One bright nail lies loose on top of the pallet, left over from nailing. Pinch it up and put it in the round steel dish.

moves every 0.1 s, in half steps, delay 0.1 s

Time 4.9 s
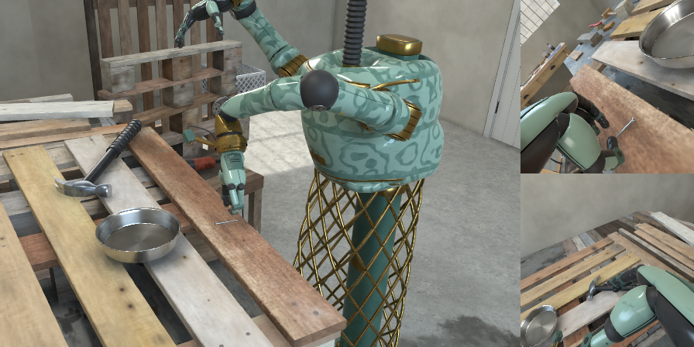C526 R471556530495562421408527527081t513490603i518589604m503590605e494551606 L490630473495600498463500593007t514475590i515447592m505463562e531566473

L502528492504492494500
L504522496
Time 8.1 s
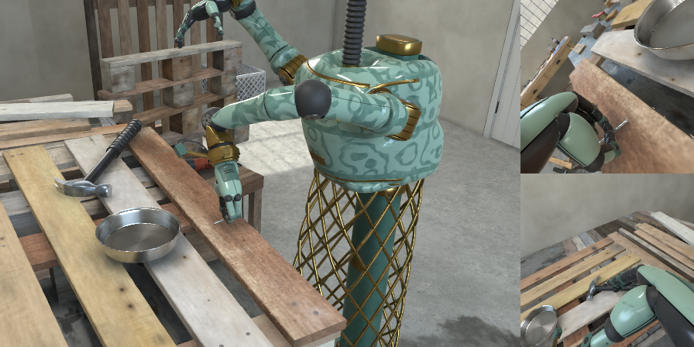C526 R471556530495562421408527527081t513490603i518589604m503590605e494551606 L490634472500600500458500591000t515467590i516457591m505463556e528570474

L502474500498512504500
L498468496496516506500
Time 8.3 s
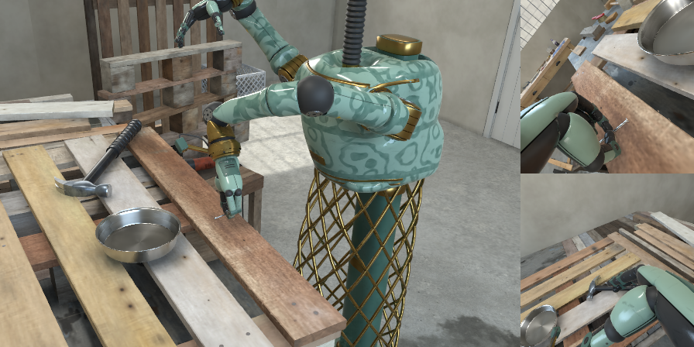C526 R472556530495562421408527527081t513490603i518589604m503590605e494551606 L490631472500600500460500592000t515467590i516457591m505463554e529569474

L496464494497520508500
L491462491493526512500
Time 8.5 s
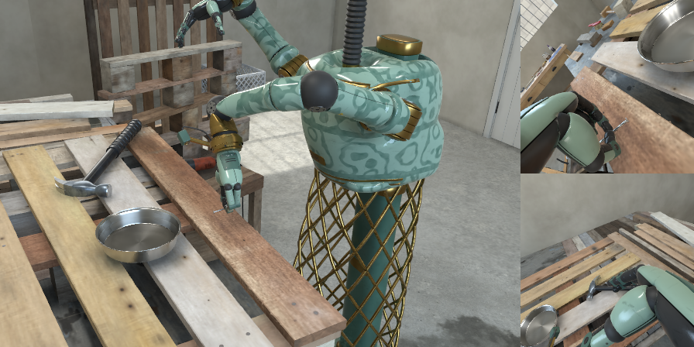C526 R472556530495562421408527527081t513490603i518589604m503590605e494551606 L489627472498600499466500594000t515467590i516457591m505463554e531566473

L485462489491528515500
L481466487489528517500
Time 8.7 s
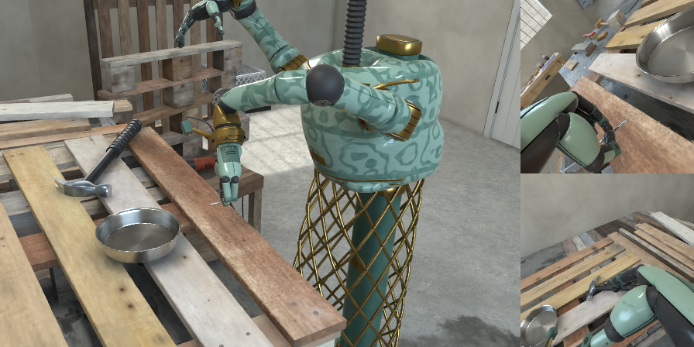C526 R472556530495562421408527527081t513490603i518589604m503590605e494551606 L488623471493600497475501597000t515467590i516457591m505463554e533563472

L477472483489528519500
L473478480487526517500
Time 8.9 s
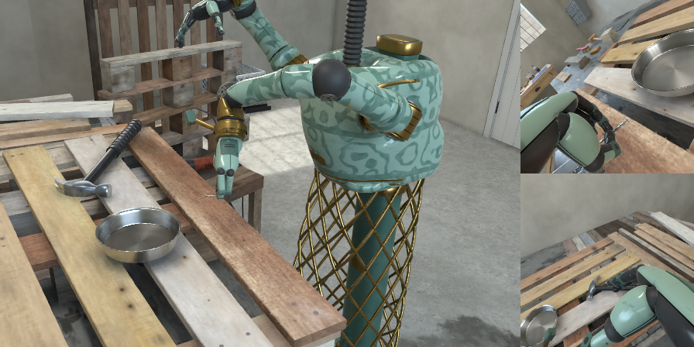C526 R472556530495562421408527527081t513490603i518589604m503590605e494551606 L484618469484599493488505599000t515467590i516457591m505463554e537560470

L473482480485526517500
L471486478485526517500
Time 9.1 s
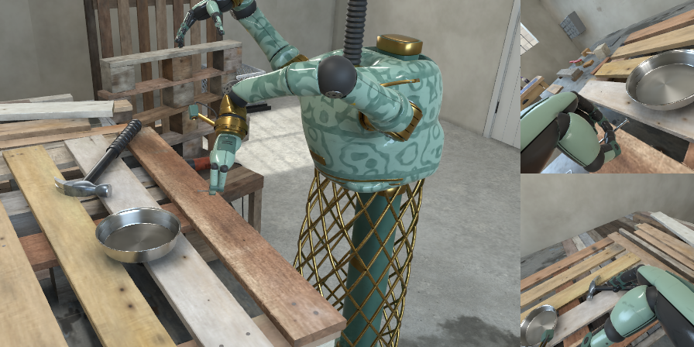C526 R472556530495562421408527527081t513490603i518589604m503590605e494551606 L481616466477597490498510600000t515467590i516457591m505463554e538559470

L466488476485526517500
L464492476483526517500t501497499i501504498
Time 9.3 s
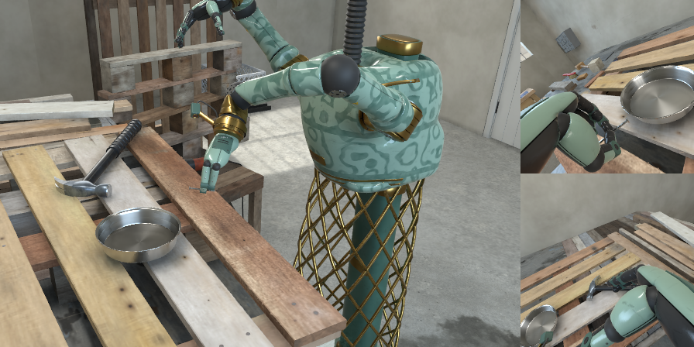C526 R472556530495562421408527527081t513490603i518589604m503590605e494551606 L478615464472595488505514599000t515467590i516457591m505463554e539559469

L464496476481526517500
L462500474481526513500
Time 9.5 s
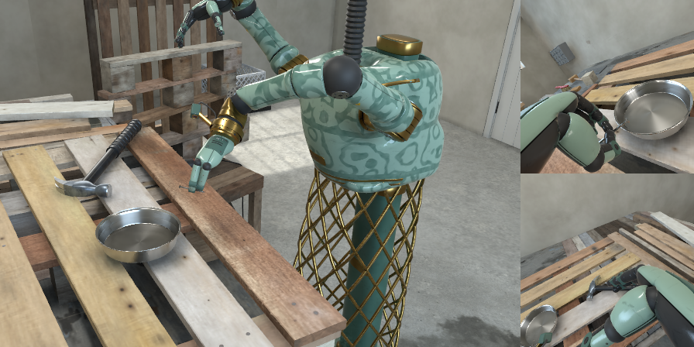C526 R472556530495562421408527527081t513490603i518589604m503590605e494551606 L473614462465592485514521597000t515467590i516457591m505463554e539559468

L460502472481528509500
L458504471482528507500
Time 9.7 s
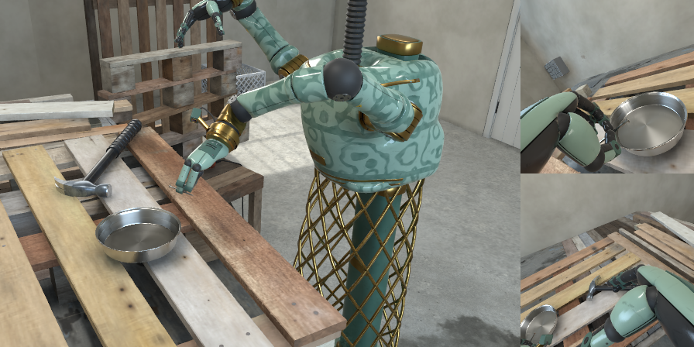C526 R472556530495562421408527527081t513490603i518589604m503590605e494551606 L468614459459589482522529593000t515467590i517457592m505463554e539560467

L458506471482528503500
L458510473482530497500
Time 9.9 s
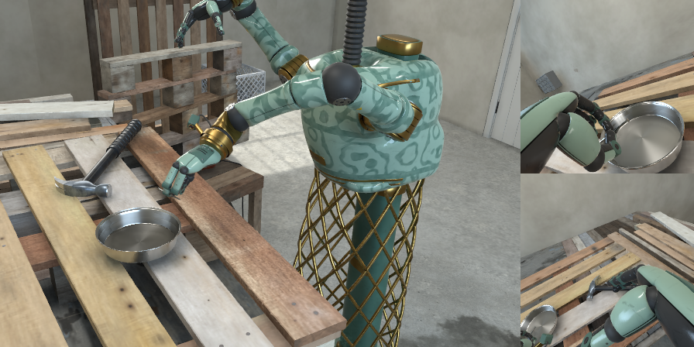C526 R472556530495562421408527527081t513490603i518589604m503590605e494551606 L463614456455587481531535588000t515467590i517457592m505463554e539562466

L460512474484530495500
L469512478486526495500
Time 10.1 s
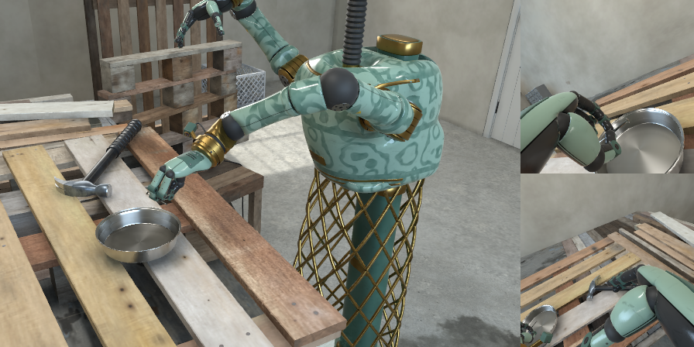C526 R472556530495562421408527527081t513490603i518589604m503590605e494551606 L458615453454586480541541581000t515467590i517457592m505463554e538564466

L479512483488522497500
L487508491492518498500
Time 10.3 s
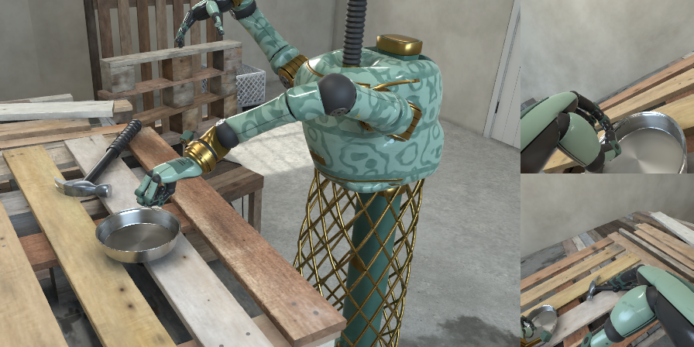C526 R472556530495562421408527527081t513490603i518589604m503590605e494551606 L454616450454586480550544574000t515467590i517457592m505463554e537566465

L494506494494512498500
L498504496496506498500
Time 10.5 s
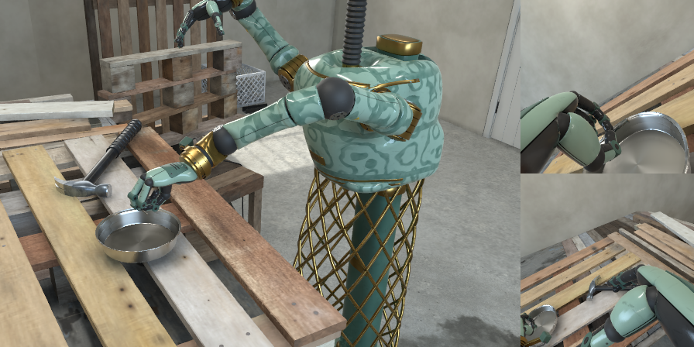C526 R472556530495562421408527527081t513490603i518589604m503590605e494551606 L452617449453586481556546569000t515467590i517457592m505463554e537567465

hold
hold
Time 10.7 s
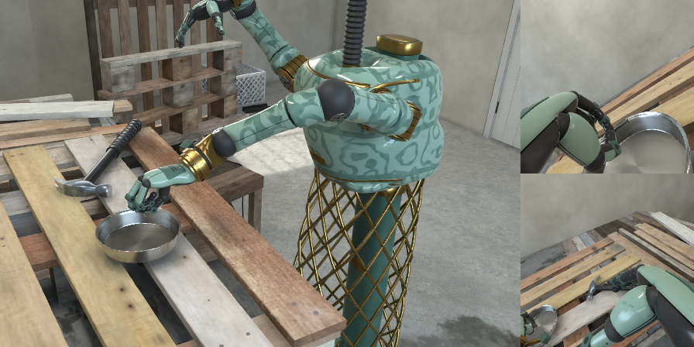C526 R472556530495562421408527527081t513490603i518589604m503590605e494551606 L451618448454586480558547567000t515467590i517457592m505463554e536568465

L504500502500500502500
hold
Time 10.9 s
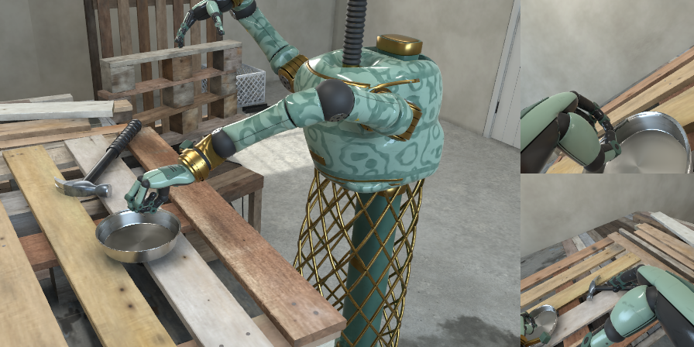C526 R472556530495562421408527527081t513490603i518589604m503590605e494551606 L451618448454586480558547567000t515467590i517457592m505463554e536568465

hold
L500510498503500492500
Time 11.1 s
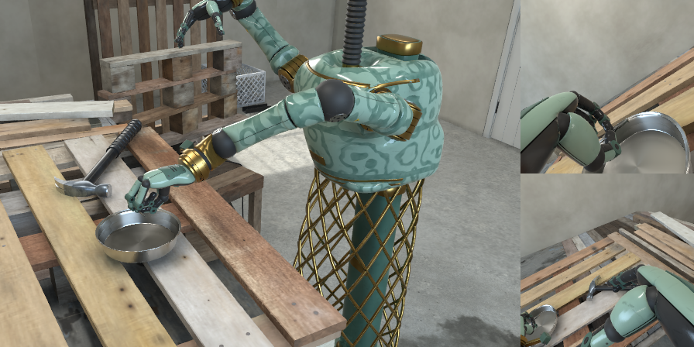C526 R472556530495562421408527527081t513490603i518589604m503590605e494551606 L451618449453586480558547567000t515467590i517457592m505463554e536568465

L494524494507500486500
L492534495507500484500
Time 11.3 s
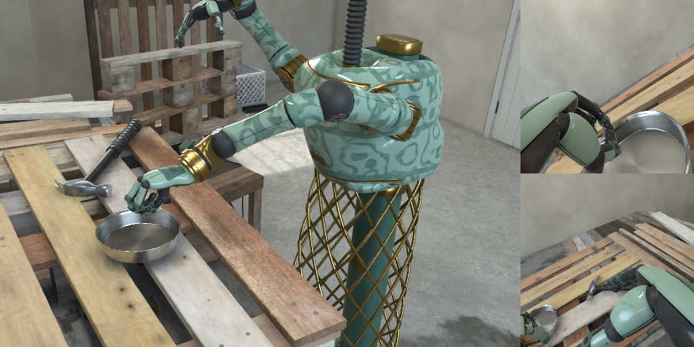C526 R472556530495562421408527527081t513490603i518589604m503590605e494551606 L451620448457588482560543567000t515467590i517457592m505463554e535569466

L494538496507500484500
L498534498505500488500
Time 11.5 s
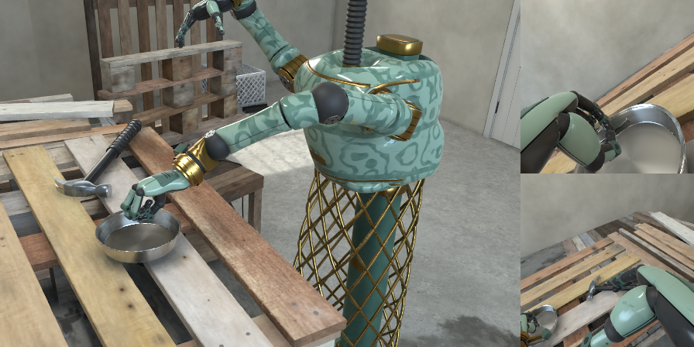C526 R472556530495562421408527527081t513490603i518589604m503590605e494551606 L450623448461591484562539568000t515467590i517457592m505463554e533571467

L502530500503500492500
L504522500
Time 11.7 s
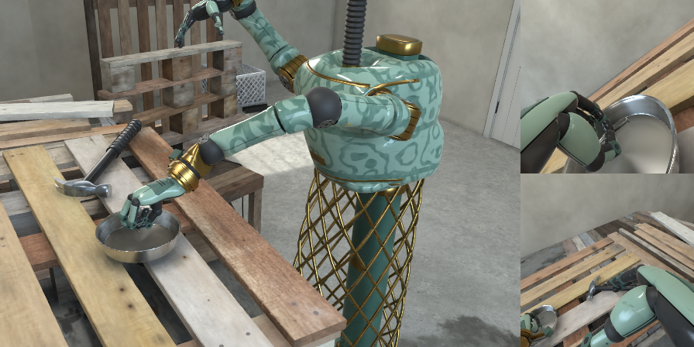C526 R471556530495562421408527527081t513490603i518589604m503590605e494551606 L449627447466593486564534569000t515467590i517457592m505463554e531573468

L504514500
L506508500
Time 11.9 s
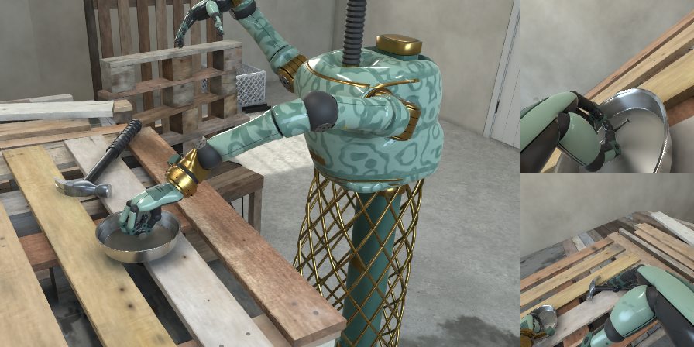C526 R472556530495562421408527527081t513490603i518589604m503590605e494551606 L449630447468594487565532569000t515467590i517457592m505463554e531575469

L506504500
hold
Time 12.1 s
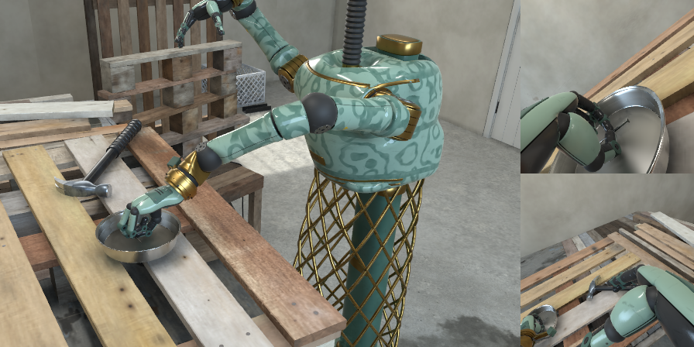C526 R472556530495562421408527527081t513490603i518589604m503590605e494551606 L449631447468594486565532569000t515467590i517457592m505463554e530575469

hold
hold
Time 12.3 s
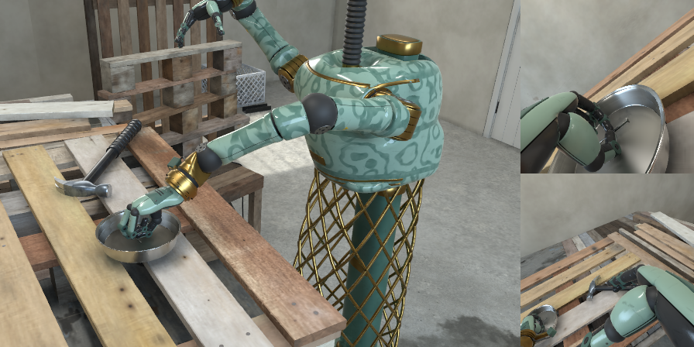C526 R472556530495562421408527527081t513490603i518589604m503590605e494551606 L449631447468594486564532569000t515467590i517457592m505463554e530575469

hold
L506498502
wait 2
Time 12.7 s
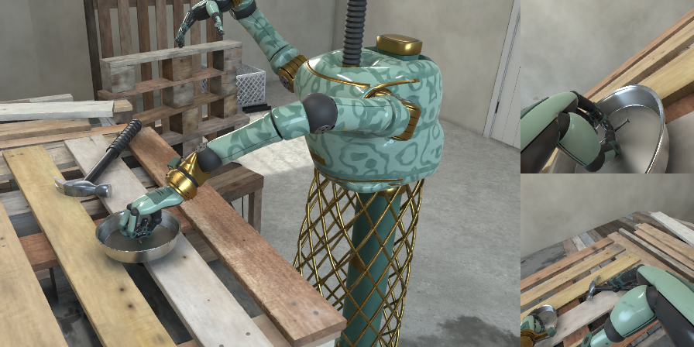C526 R472556530495562421408527527081t513490603i518589604m503590605e494551606 L449631447468594486564532569000t515467590i517457592m505463554e530575469

hold
Lt500499500i500502499
Lt501500500i500501500
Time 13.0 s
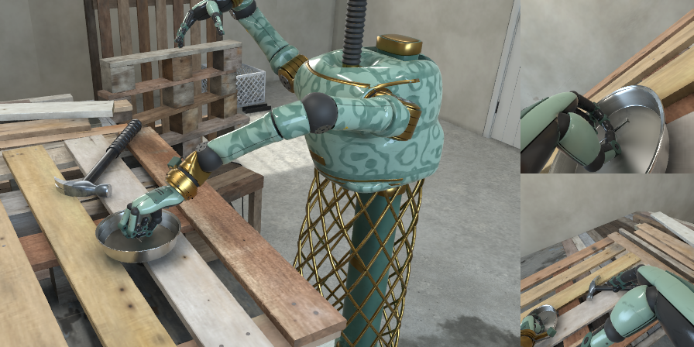C526 R472556530495562421408527527081t513490603i518589604m503590605e494551606 L449631447467594486564532569000t515467590i517457592m505463554e530575469

Lt500502500i500498500
Lt500503500i500497500
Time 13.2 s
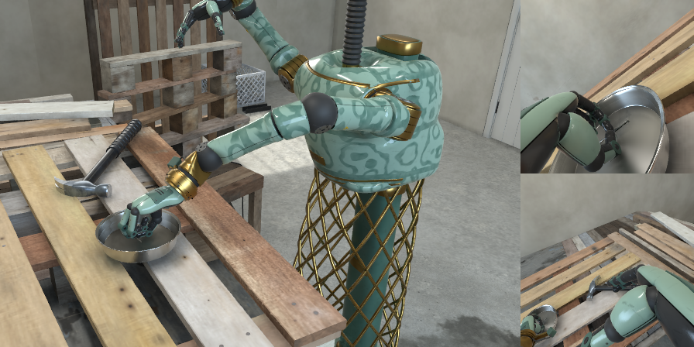C526 R472556530495562421408527527081t513490603i518589604m503590605e494551606 L449631447468594486564532569000t515467590i517457592m505463554e530575469

Lt500505500i500495500
Lt499505500i499492500m500500503
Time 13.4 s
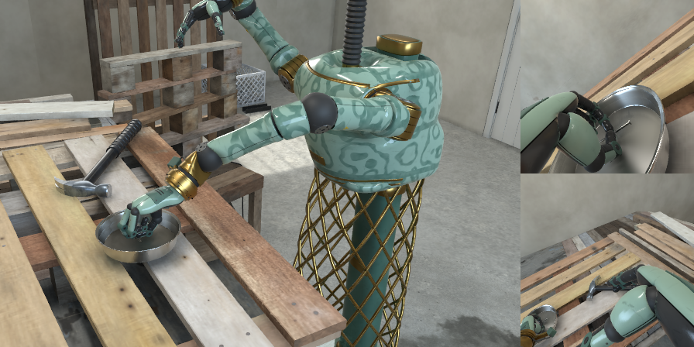C526 R472556530495562421408527527081t513490603i518589604m503590605e494551606 L449631447468594486564532569000t515469590i517455592m505463554e530575469

Lm500500505
Li498495500m500500505
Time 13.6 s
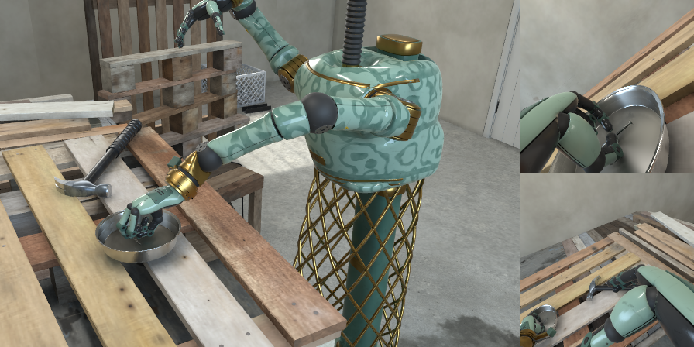C526 R472556530495562421408527527081t513490603i518589604m503590605e494551606 L449631447468594486564532569001t515471590i517452592m505463555e530575469

Lt500501500m500500505
hold
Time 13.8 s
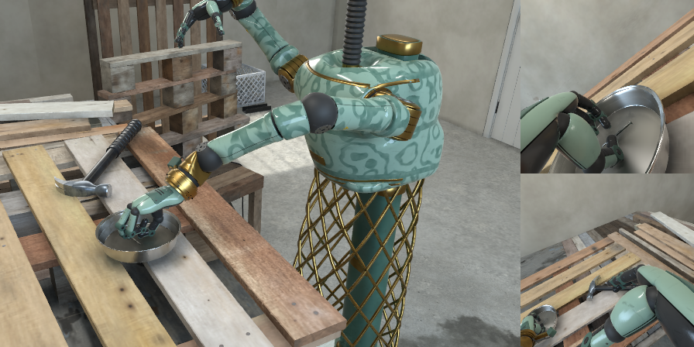C526 R472556530495562421408527527081t513490603i518589604m503590605e494551606 L449631447468594486564532569004t515473590i516448592m505463558e530575469

L506492502t500503500i499497500m500500503
L506480502t500503500
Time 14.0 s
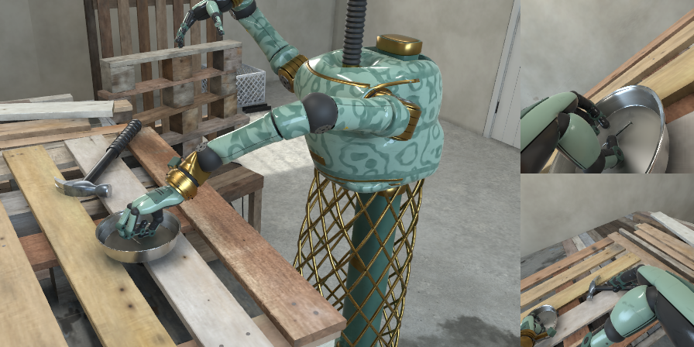C526 R472556530495562421408527527081t513490603i518589604m503590605e494551606 L449631447468594486564532569005t515473590i515448592m505463561e530575469

L508464502t499507501i499493500
L510448501t499512501i499488500
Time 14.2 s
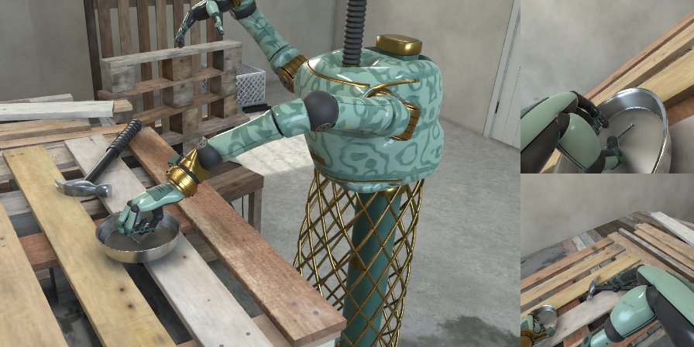C526 R472556530495562421408527527081t513490603i518589604m503590605e494551606 L449629448468594486564532569008t515475590i515446592m505463562e531574468

L516432505498502500500
L525420508496508498500t499508501e529458490
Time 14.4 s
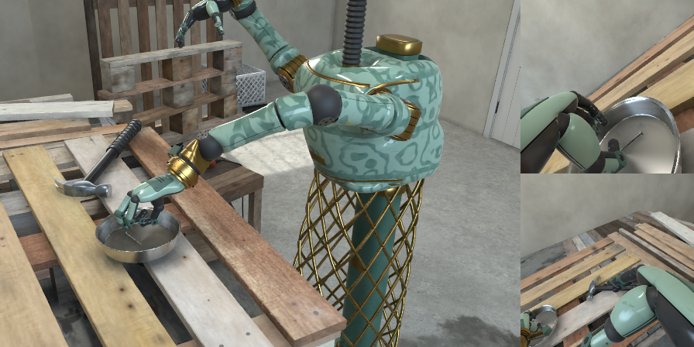C526 R472556530495562421408527527081t513490603i518589604m503590605e494551606 L449623448467594486564532569015t514480591i514441592m505463562e532570468

L533418512496512498500t499504499e539456486
L539426514498512498500e541458487
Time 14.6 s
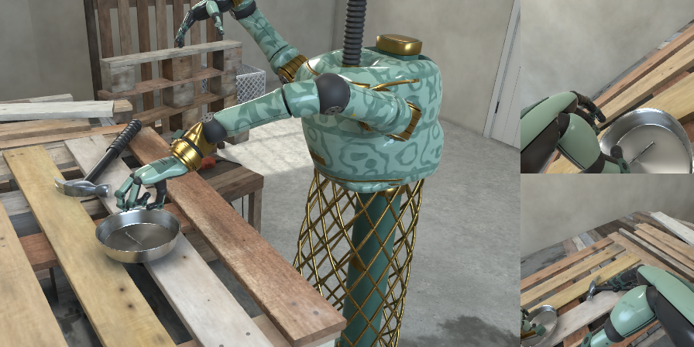C526 R472556530495562421408527527081t513490603i518589604m503590605e494551606 L452614449467593486566533567025t514486591i514434592m505463562e536565467

L537440514498510498500
L531458512498506498500
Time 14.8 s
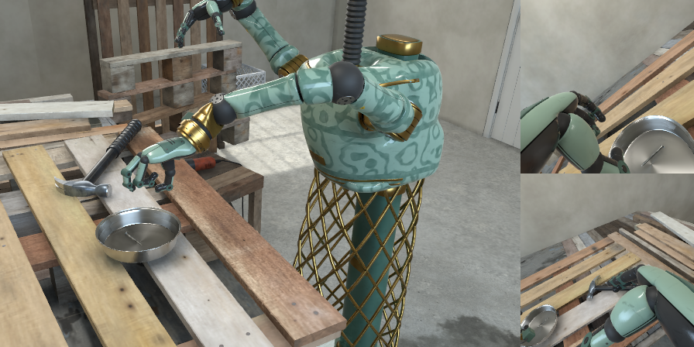C526 R472556530495562421408527527081t513490603i518589604m503590605e494551606 L455606450467593486570534563027t513488591i513434592m505463562e541559466

L521476509498504498500
L510492503
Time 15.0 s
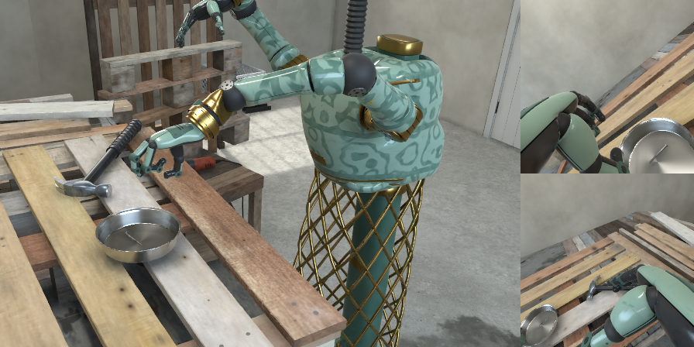C526 R472556530495562421408527527081t513490603i518589604m503590605e494551606 L459601451467594486571534561027t513488590i513434592m505463562e545556465

hold
hold
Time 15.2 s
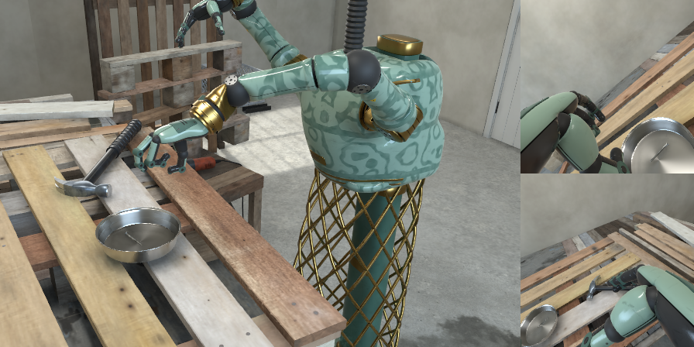C526 R472556530495562421408527527081t513490603i518589604m503590605e494551606 L460599452468594486572534560027t513488590i513434592m505463562e546555465

hold
hold
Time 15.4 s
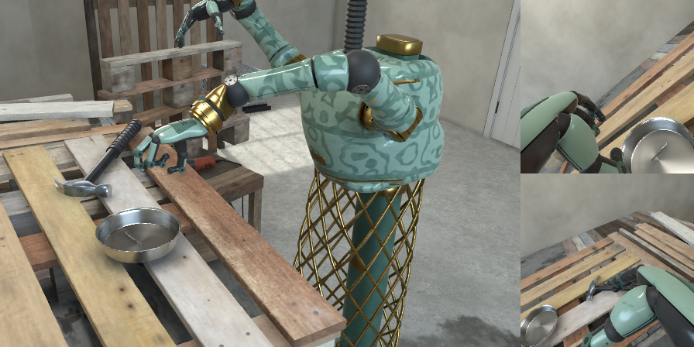C526 R471556530495562421408527527081t513490603i518589604m503590605e494551606 L459600452468594486572534560027t513488590i513434592m505463562e546555465

hold
hold
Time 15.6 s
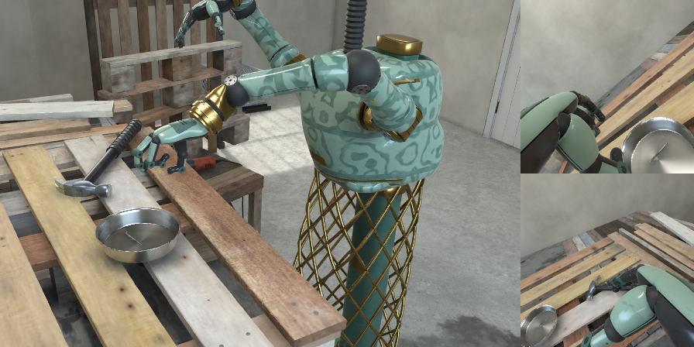C526 R472556530495562421408527527081t513490603i518589604m503590605e494551606 L460600452468594486572534560027t513488590i513434592m505463562e546555465

hold
hold
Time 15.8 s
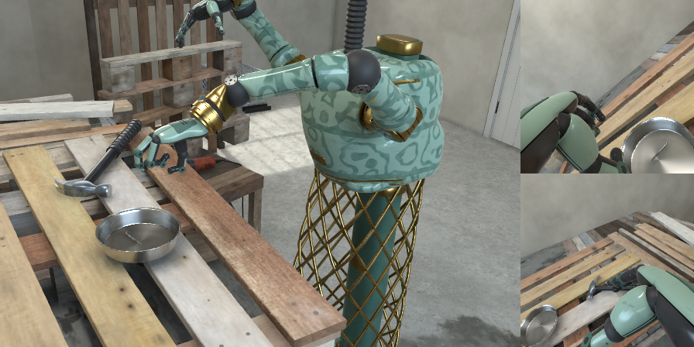C526 R472556530495562421408527527081t513490603i518589604m503590605e494551606 L460600452468594486572534560027t513488590i513434592m505463562e546555465

hold
hold
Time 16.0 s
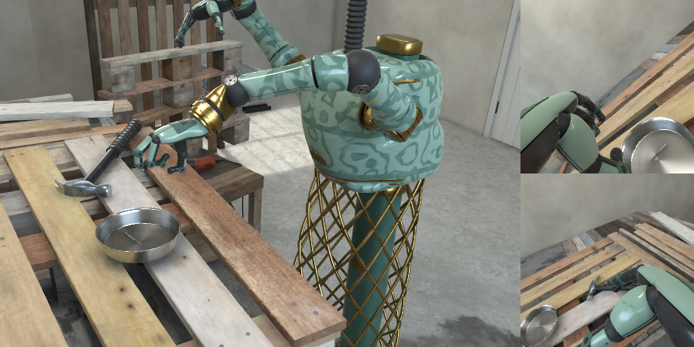C526 R472556530495562421408527527081t513490603i518589604m503590605e494551606 L459600452468594486572534560027t513488590i513434592m505463562e546555465

hold
hold
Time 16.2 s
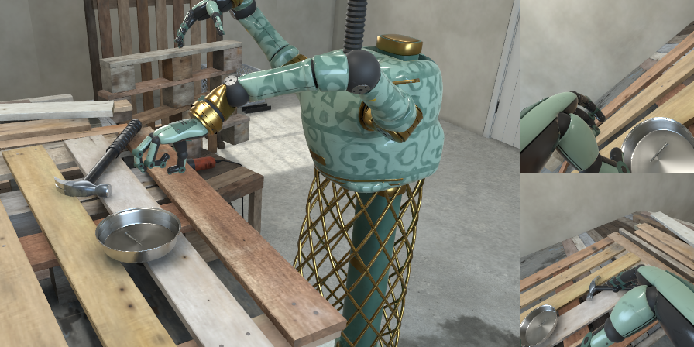C526 R472556530495562421408527527081t513490603i518589604m503590605e494551606 L459600452468594486572534560027t513488590i513434592m505463562e546555465

done
